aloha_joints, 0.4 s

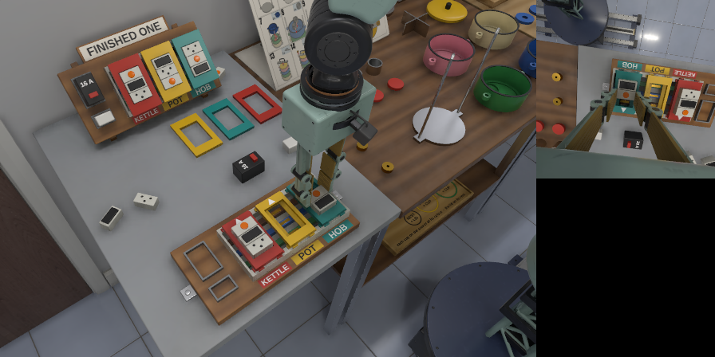R joints 47 38 125 0 17 43, 452 -448 78, 0 0 -100, 100 0 0, 43. Torso joints 146. Base. Camera 829 -112 747, -38 -48 -79, -80 61 1
[0.815, 0.672, 2.181, -0.005, 0.292, 0.758, 0.24, 0.146, 0.000, 0.000, 0.000]

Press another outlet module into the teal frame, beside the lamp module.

[0.816, 0.662, 2.182, -0.001, 0.299, 0.754, 0.33, 0.146, 0.000, 0.000, 0.000]
